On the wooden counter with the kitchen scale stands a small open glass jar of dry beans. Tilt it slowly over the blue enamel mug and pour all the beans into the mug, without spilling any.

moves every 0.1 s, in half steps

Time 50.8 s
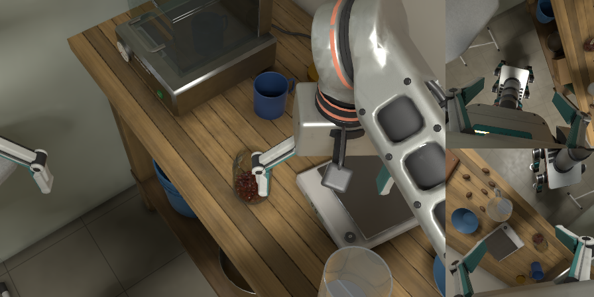C555 R532644334500600500400500501144e560605259 L420644336500600500600500500144e337592325

hold
R500494500e494488494 L500494500
R500482498e483464483 L500482498e500490502
R500464496502500500500e472436476 L500464496502500500500e500476504
R500446496e464414472 L500448496e502462502
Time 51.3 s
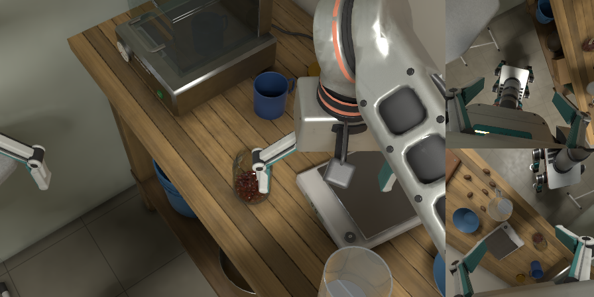C555 R532641333500600500400500500144e558601257 L420640335500600500600500500144e338590325

R500434498e458400475 L500434498e504452498
R500436500500500500500e463404483 L500438502e504450498
R500442504e469412488 L500442504498500500500e502450500
R500446504e473418492 L500446504e502450502
R500446502e473418492 L500446502e502450504
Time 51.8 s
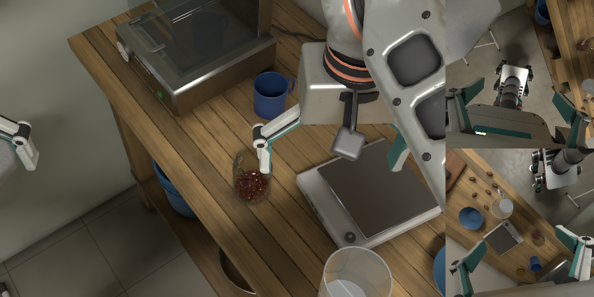C555 R532629333500600500400500501144e551582253 L420628336500600500600500499144e338580325

R500446502e475420492 L500446500e500450504
R500446502500500500500e471420492 L500446500e500450506
R500450502e469420492 L500450502e500452506
R500458502e469422492 L500458502e499456510
R500472500e469438490 L500472500e499468510
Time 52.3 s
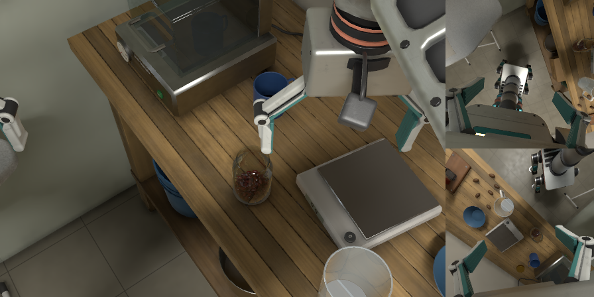C555 R532619334500600500400500500144e545566251 L420618336500600500600500500144e338571326

Re477460494
hold
L500498502
hold
hold
hold
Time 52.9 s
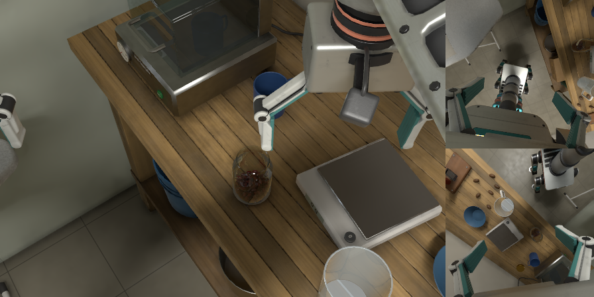C555 R532618334500600500400500500144e542562250 L420617336500600500600500499144e338568327

R490496507502492502466e515510507
R481492513504480502500e529522516
R469488522506466506500e548534527
R460484529511454507500e546536531
R450482534513444509500e538530531
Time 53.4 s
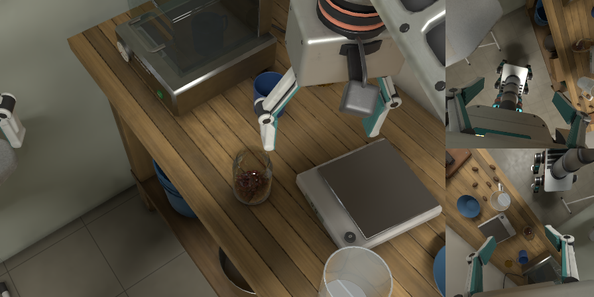C555 R527616337497600504402498481110e548565254 L420617336500600500600500499144e338568327

R444482536517436509500e528524530
R440482536519432509500e524520528
R442484536521430511500
R446486536521430511500
R450490534523430510500
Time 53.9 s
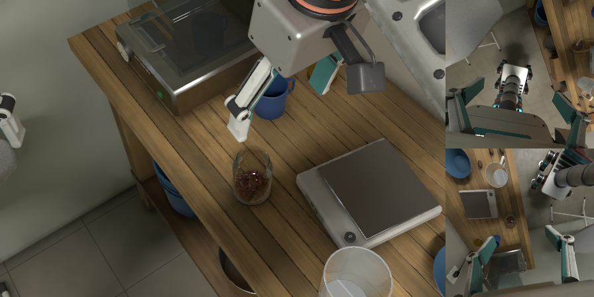C555 R515612344487598513421497438110e553570259 L420617336500600500600500499144e338568327

R452494529525430510500
R454496527527430510500
R458500523527430510500
R461504523529432510500
R465508520531432510500
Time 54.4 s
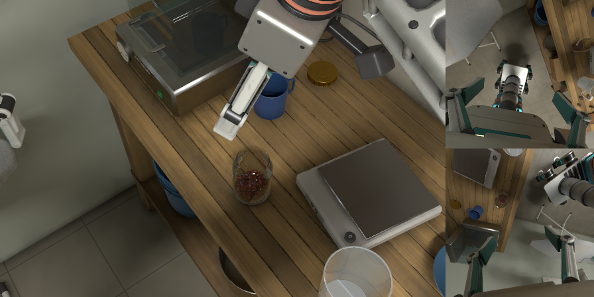C555 R507612349472594520459508409110e559576263 L420617336500600500600500499144e338568327

R469512518533434508500e543560519
R473516516535434508500
R475520516537436507500
R479528514539438507500
R483532513541438507500
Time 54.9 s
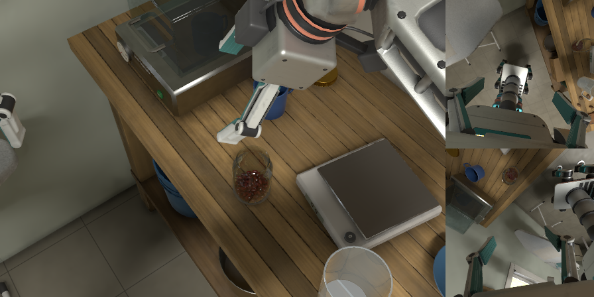C555 R501616353457586527501530405110e567589267 L420617336500600500600500499144e338568327

R487538511544440505500
R491544509546442505500
R495552508550446502500
R499558508552448502500
R505568508556452500500
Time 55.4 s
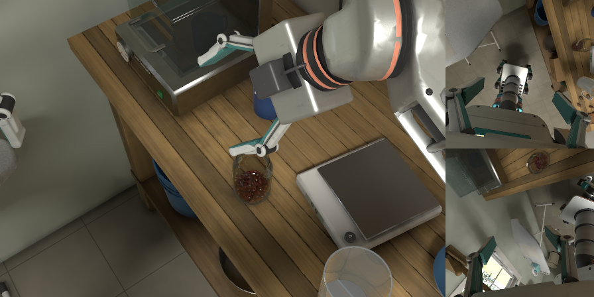C555 R500626354443575534534559427110e576611267 L420617336500600500600500499144e338568327

R507574508558456498500
R509582509560460494500e505724516
R509590513564466492500
R513598517565472485500
R517604519567480483500
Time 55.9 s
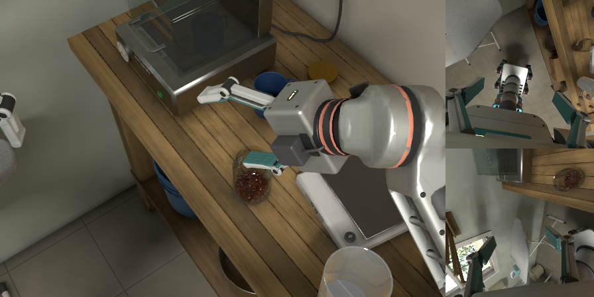C555 R502643357436560548551580469110e577654269 L420617336500600500600500499144e338568327

R522608523569488477500
R522614525568496473500
R522614527566502467500
R522616529564508463500
R522614529559512458500
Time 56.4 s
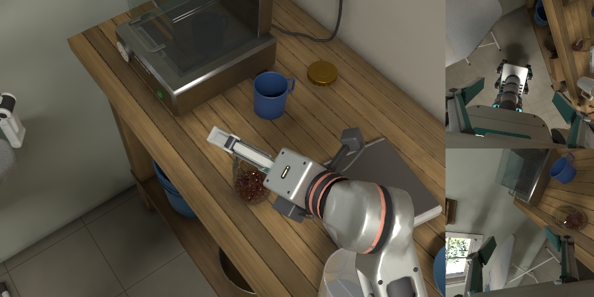C555 R506666363445543571567574507110e560688255 L420617336500600500600500500144e338568327

R520612529557516456500
R518604525551520454500
R514594521543520457500
R509576515534518464500
R507558512524516470500
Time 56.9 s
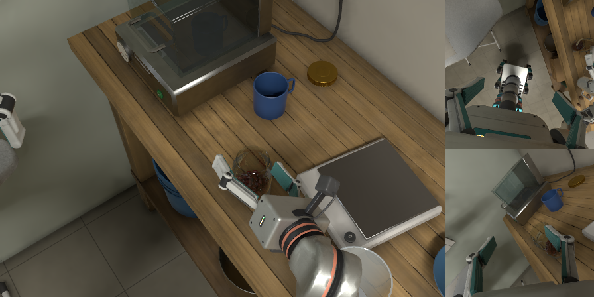C555 R509685367465531588586547518110e540704236 L420617336500600500600500500144e338568327

R505536508515510481500 L500500500
hold
hold
hold
hold
hold
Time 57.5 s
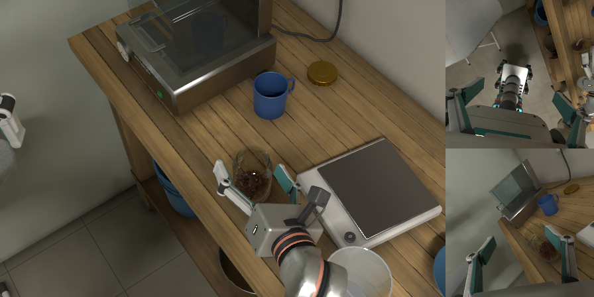C555 R510688368470528591590541517110e534706233 L420617336500600500600500499144e338568327

R502516502505504492500
R504530504511508483500
R506548506518514475500
R506558504522516468500
R506566502523518462500
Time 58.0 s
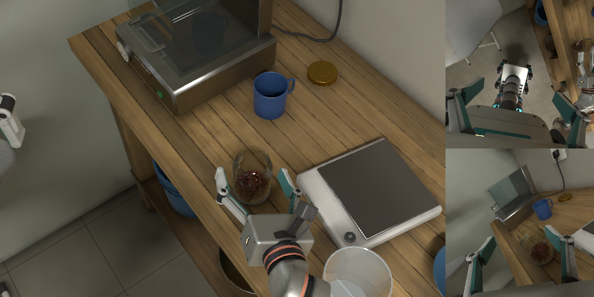C555 R511696369480523595595527514110e526709228 L420617336500600500600500500144e338568327

R506566502523518460500
R506566506521518460500e410520472
R505566514517516463500e411526490
R503566536512510473500e425532521
R498562556e453534549
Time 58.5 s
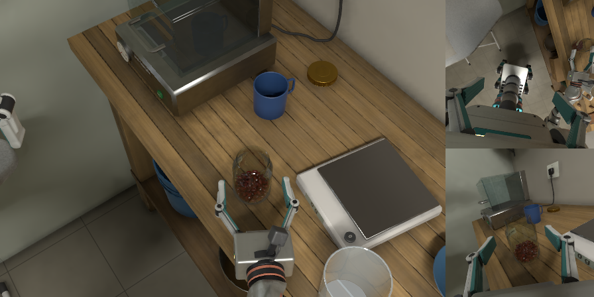C555 R512709372494513599600501506110e509714224 L420617336500600500600500500144e338568327

R497550566502500494500e478532564
R497538566
R496524556
R497514544
R498508528
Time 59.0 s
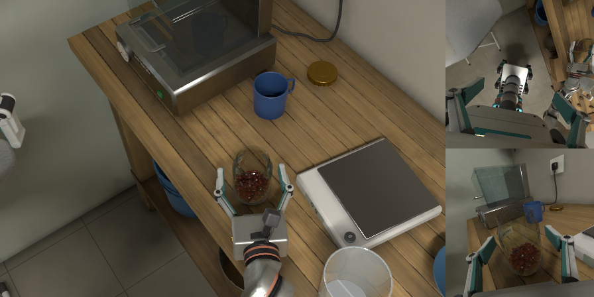C555 R511715384494513599600500506110e506719235 L420617336500600500600500499144e338568327

hold
hold
hold
hold
R500500500500500500460
R500500500500500500460
